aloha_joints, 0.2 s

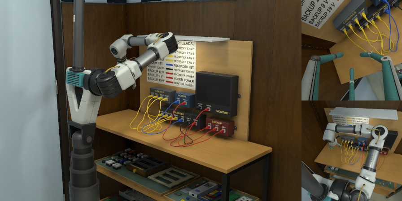R joints 122 11 -92 105 -93 75 69, 482 173 271, 47 24 -85, -75 -40 -53, 63, tips 0 -38 200, 33 19 199, -32 19 199. Torso joints 298. Base. Camera -1025 -1635 717, 66 71 -23, 73 -68 -1
[2.122, 0.197, -1.606, 1.832, -1.630, 1.302, 1.212, 0.36, 0.000, -0.038, 0.200, 0.033, 0.019, 0.199, -0.032, 0.019, 0.199, 0.298, 0.000, 0.000, 0.000]

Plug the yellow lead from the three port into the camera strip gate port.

[2.146, 0.206, -1.562, 1.848, -1.561, 1.332, 1.181, 0.36, 0.000, -0.038, 0.200, 0.033, 0.019, 0.200, -0.033, 0.019, 0.199, 0.298, 0.000, 0.000, 0.000]
